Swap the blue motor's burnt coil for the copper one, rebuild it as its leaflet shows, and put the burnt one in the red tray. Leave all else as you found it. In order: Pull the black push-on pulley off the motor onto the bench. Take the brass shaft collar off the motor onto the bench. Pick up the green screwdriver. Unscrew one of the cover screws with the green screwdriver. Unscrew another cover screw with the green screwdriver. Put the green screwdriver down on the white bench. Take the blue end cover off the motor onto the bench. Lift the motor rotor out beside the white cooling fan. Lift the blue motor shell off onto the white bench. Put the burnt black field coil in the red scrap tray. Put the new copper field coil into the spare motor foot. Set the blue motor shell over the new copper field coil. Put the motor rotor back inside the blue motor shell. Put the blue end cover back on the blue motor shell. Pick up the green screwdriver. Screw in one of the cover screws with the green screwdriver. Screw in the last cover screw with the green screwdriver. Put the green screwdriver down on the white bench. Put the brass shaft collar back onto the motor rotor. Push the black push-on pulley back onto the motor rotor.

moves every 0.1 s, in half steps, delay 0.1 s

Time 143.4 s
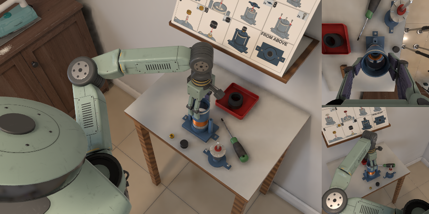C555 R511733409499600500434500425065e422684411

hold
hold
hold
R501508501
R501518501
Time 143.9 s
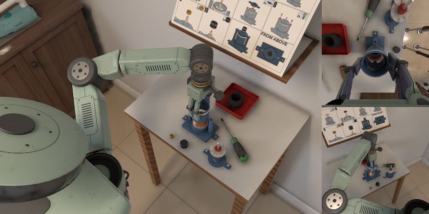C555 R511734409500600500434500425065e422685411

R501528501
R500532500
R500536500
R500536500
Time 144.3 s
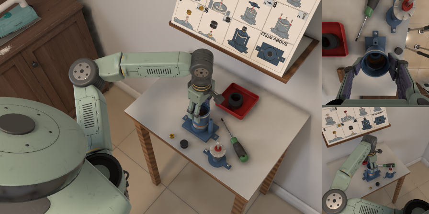C555 R511741410500600500434500425065e421688412

R500530500
R499522499
R500512500
hold
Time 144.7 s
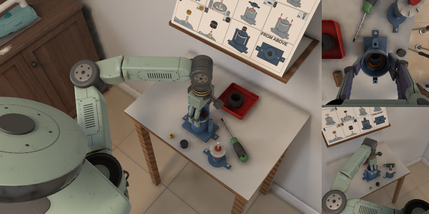C555 R511746410500600500434500425065e421690413

hold
hold
R500500500500500500514
R500500500500500500513
hold
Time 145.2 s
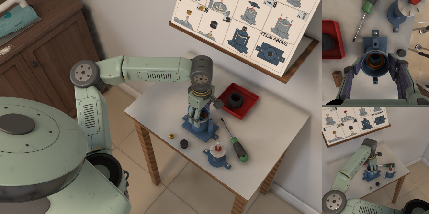C555 R511746410500600500434500425071e421690413

hold
hold
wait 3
R500472500500500500460
R502442496500500500460
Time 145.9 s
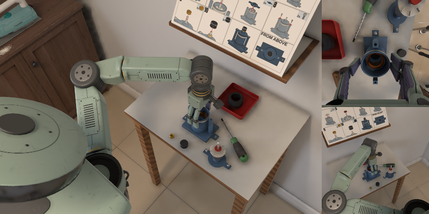C555 R511746410500600500434500425078e421690413

R507430481500500500460
R512436460500500500460
R522454429500500500460
R531474405
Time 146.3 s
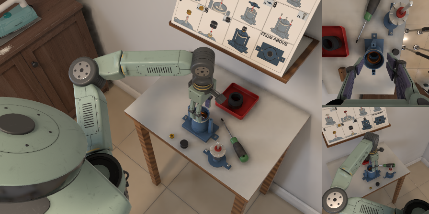C555 R512734406500600500434500425055e423684411

R536488393
R536492396e565502506
R529492412e559512509
R522496437
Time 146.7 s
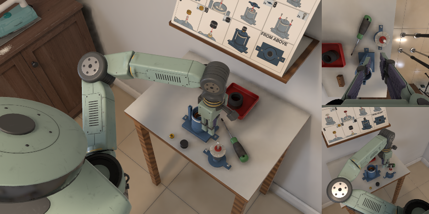C555 R520729382500600501434500425024e437680411

R512500465
hold
hold
R500500500
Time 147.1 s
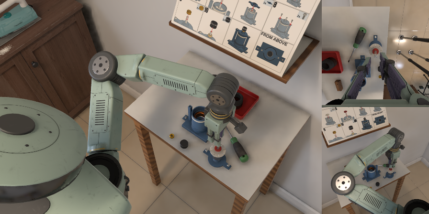C555 R522729376499600501434500425024e440679411

R500502500
R501516499
R501532499
R501544499
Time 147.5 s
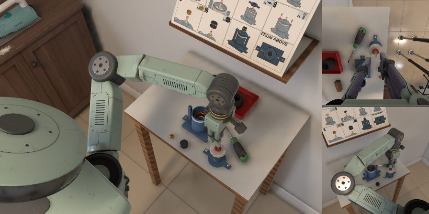C555 R522730376500600500434500425024e440680411

R500548500
R500544500
R500536500
R500520500
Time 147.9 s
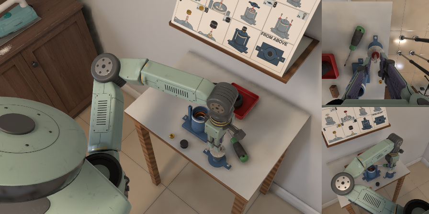C555 R523740376499600500434500425024e441684413

R500508500
hold
hold
R500500500499500499476
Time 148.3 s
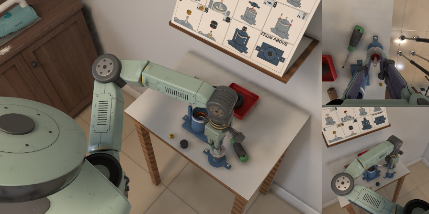C555 R523742376499600500434500425024e441685413

hold
hold
hold
hold
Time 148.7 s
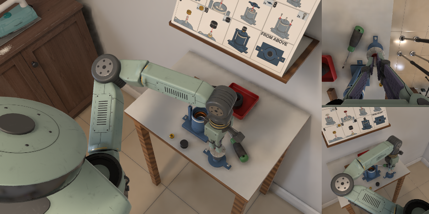C555 R523742376500600500434500425008e440685413

hold
hold
hold
R500498500
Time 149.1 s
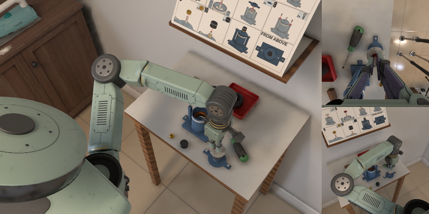C555 R523742376500600500434500425007e440685413

R500488500
R500476500
R500466500
R500466500
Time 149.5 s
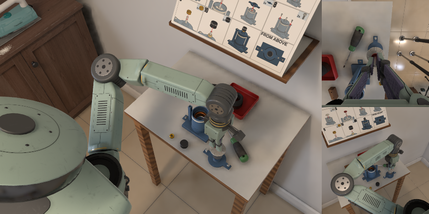C555 R523739376500600499434500425007e440684413

R500476500
hold
hold
hold
R493480519
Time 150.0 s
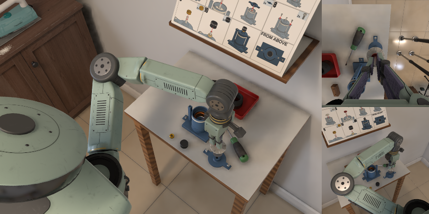C555 R523736376500600500434500425007e440682412

R485460540
R478440560500500500500
R473430569
R472424576
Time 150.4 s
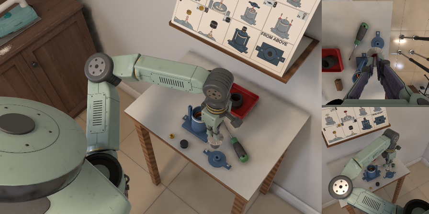C555 R520729383500600499434500425007e435681412

R472428579
R470438586
R470458583
R476492567
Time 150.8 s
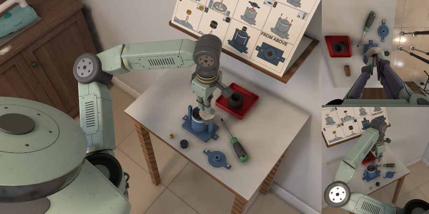C555 R514714400500600499434500425007e428679410

R483522547
R493542522
R498546507
R500530500
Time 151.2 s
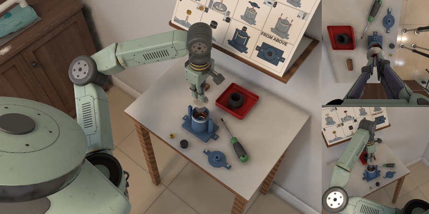C555 R510718410500600500434500425007e423684411

hold
hold
hold
R500508500
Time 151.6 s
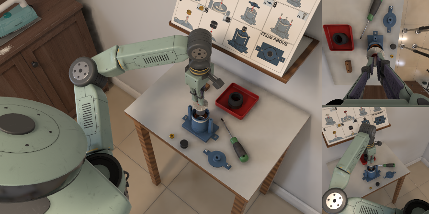C555 R510721410500600500434500425007e423684411

R499518501
R499528501
R500534500
R501542499
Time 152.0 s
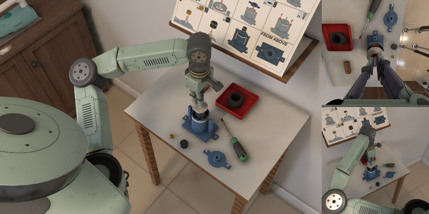C555 R510725411500600500434500425007e422686412

R500546500
R500544500
R500536500
R500530500
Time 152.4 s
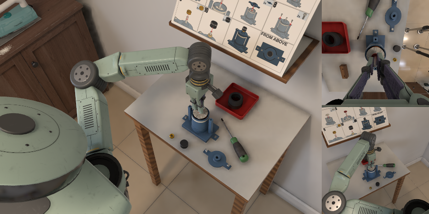C555 R510735411500600500434500425007e421691413

R500522500
R500512500
hold
hold
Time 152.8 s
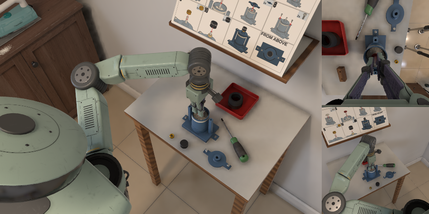C555 R510739411500600500434500425007e421693414

R499500499500500500514
R499500499500500500513
hold
hold
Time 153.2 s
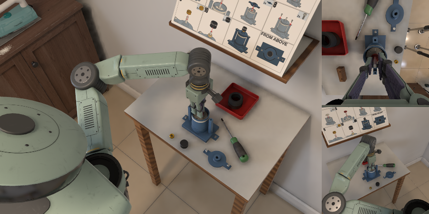C555 R510739410500600500434500425018e421693414

hold
hold
R500476500500500500540
R500452500500500500540
R500432500500500500540
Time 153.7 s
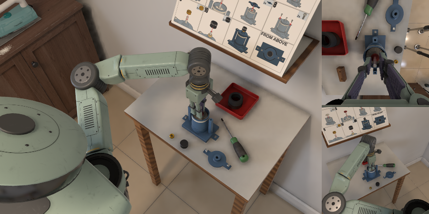C555 R510736410500600500434500425023e421691413

R503430495500500500540
R508454479501500501540
R516488461501500501540
R522522443
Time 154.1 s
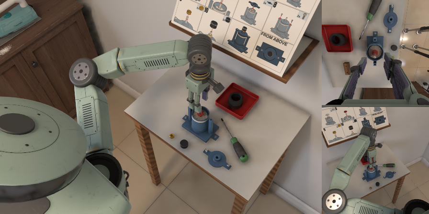C555 R511725409500600500434500425050e423686412

R527544431
R528558426
R528564426499500499500
R525570432
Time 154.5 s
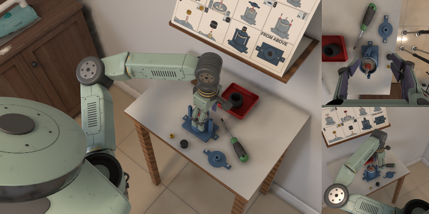C555 R516732395499600501434500425082e429686413

R523576436
R522580440
R521578446
R518564457
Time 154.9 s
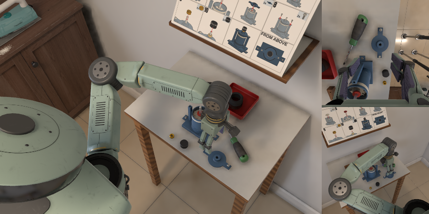C555 R522750380500600500434500425082e440692415

R512546468
R505524482
hold
hold
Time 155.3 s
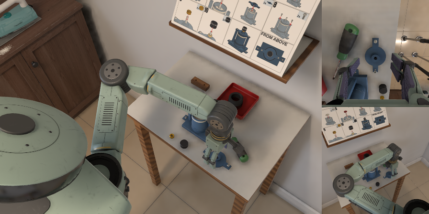C555 R524758375500600500434500425082e443694416

hold
hold
R500514503
R500528503
R501534501
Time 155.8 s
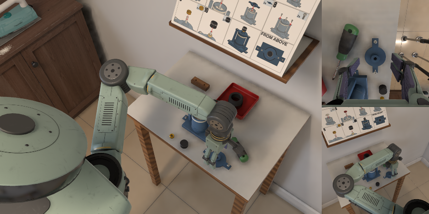C555 R524759375500600500434500425081e443695416

R500528500
R500516500
R500506500
hold
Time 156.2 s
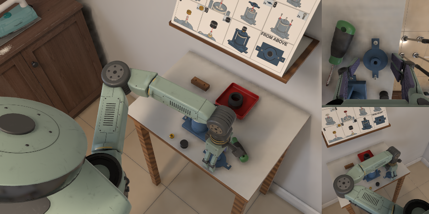C555 R524765375500600500434500425082e444697416

hold
R500498500500500500460
R500498500500500500460
R500500500500500500460
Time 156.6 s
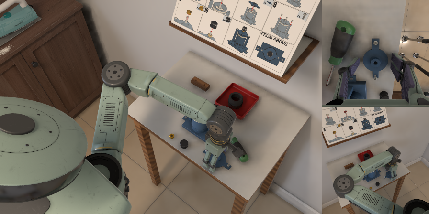C555 R524765375500600500434500425078e444697416

R500500500500500500460
R500500500500500500460
R500500500500500500490
R500500500500500500490
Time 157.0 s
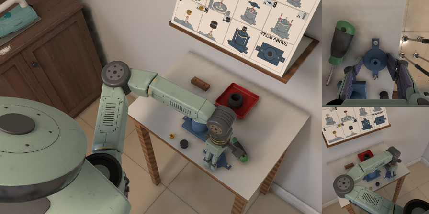C555 R524765375500600500434500425065e444697416

R500500500500500500490
R500498500
R500488500
R500476500
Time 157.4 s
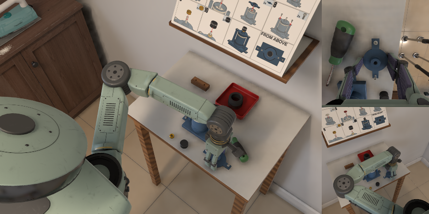C555 R524764375500600500434500425064e444697416

R500470500
R500470500
R500480500
hold
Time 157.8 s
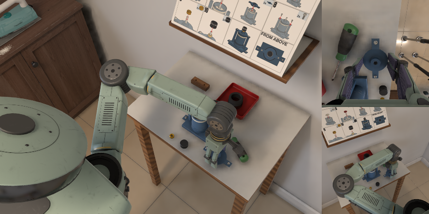C555 R524759375500600500434500425064e443695416

hold
R495474515
R490446531
R483420544
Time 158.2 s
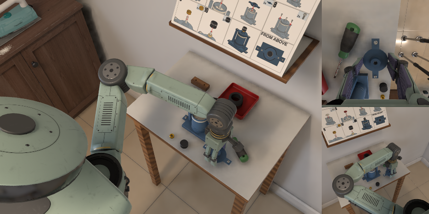C555 R523753378500600500434500425064e440692415

R482410551
R478404560
R477406564
R475418565
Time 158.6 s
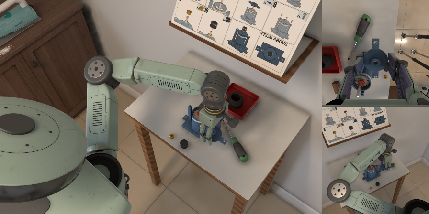C555 R518734390501600500434500425064e432686413

R475430568
R476460570
R476488570
R480514558
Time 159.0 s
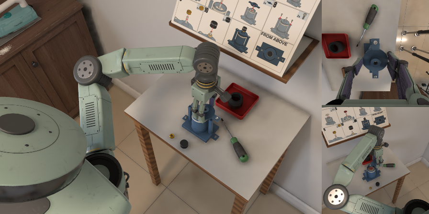C555 R513725404500600499434500425064e426685412

R485522543
R492516521
hold
R500500500
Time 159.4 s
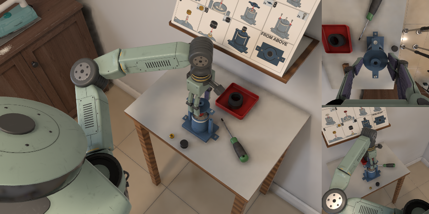C555 R511728410500600500434500425064e423687412

hold
R501502501
R500508500
R501518499
R501530501
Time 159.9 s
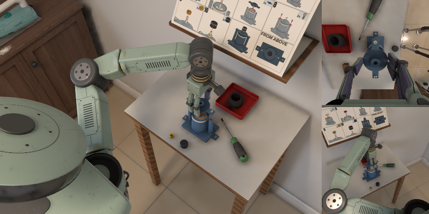C555 R511729410500600500434500425064e423688412

R501538501
R500538500
R499530499
R499524499
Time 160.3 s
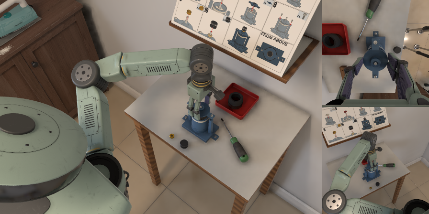C555 R511735410500600500434500425064e422691413

R500516500
R500510500
R500504500
R500502500
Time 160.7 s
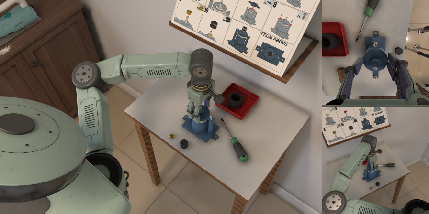C555 R511739410500600500434500425064e422693414

hold
hold
R501500499
hold
hold
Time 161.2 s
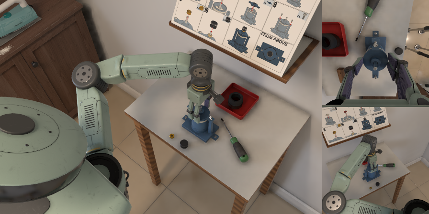C555 R511739410500600500434500425064e422693414

R500500500500498500500
hold
hold
hold
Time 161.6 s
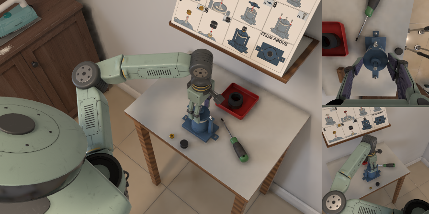C555 R511739410500600500435500424064e422692414

R499500501500502500500
R500500500500504500500
R500500500500504500500
R501500499500504500500
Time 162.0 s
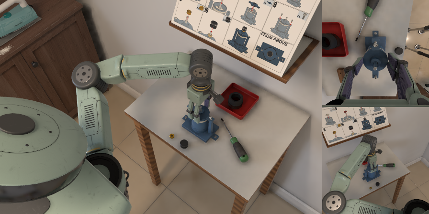C555 R511739410500600500433500425064e422693414

hold
R501500499500498500500
hold
R500500500500498500500
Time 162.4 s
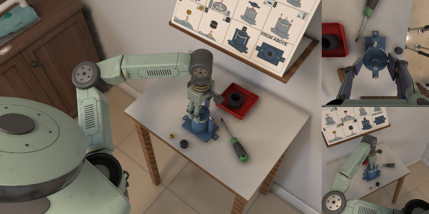C555 R511739410500600500433500425064e422693414

hold
R500502500
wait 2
R501500499
hold
R501500499500496500500
R500500500500494500500
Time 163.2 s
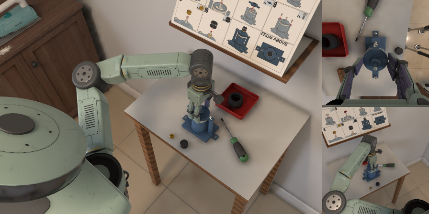C555 R511739410500600500434500425064e422692414

hold
hold
R499500501500502500500
R499500501500506500500
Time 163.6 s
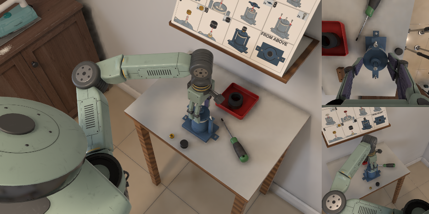C555 R511739410500600500436500424064e422692414

R499500501500506500500
R500500500500506500500
R501500499
hold
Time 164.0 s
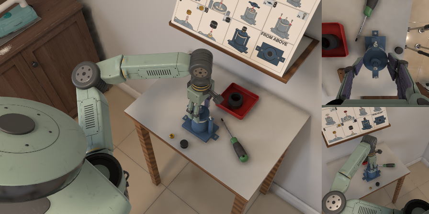C555 R511739410500600500432500426064e422693414

R503500497500498500500
R501500499500496500500
hold
R500502500
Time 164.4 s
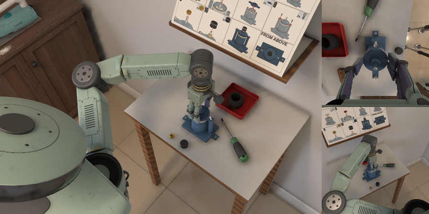C555 R511739410500600500434500425064e422692414

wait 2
R501500499
R501500499500498500500
R501500499500494500500
R501500499500492500500
R500500500
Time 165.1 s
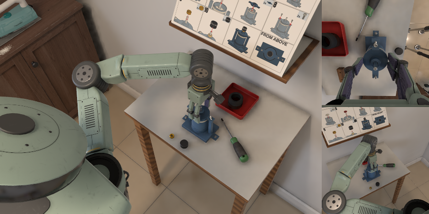C555 R511739410500600500436500423064e422692414

R499500501
R499500501499504499500
R499500501499508499500
R499500501500510500500
